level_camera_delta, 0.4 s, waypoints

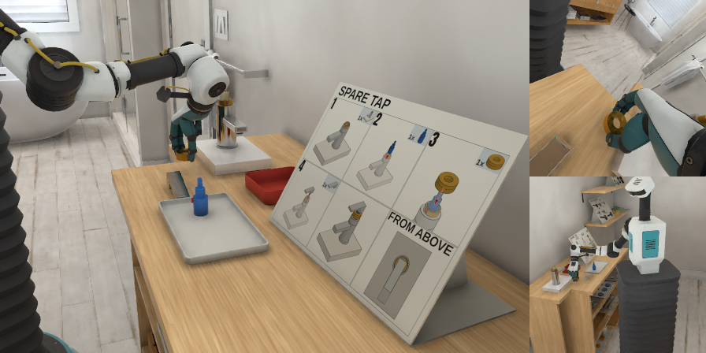R -193 386 1220, 0 100 0, -57 0 82, 41, tips 15 18 124, 24 73 125, 6 74 125, -10 43 56, -22 42 51. Base. Camera 1286, 0 34 94, 100 0 0

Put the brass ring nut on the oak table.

R500534501500500500485t501521496i499491498m500489497r500499500l500500500 B500500500
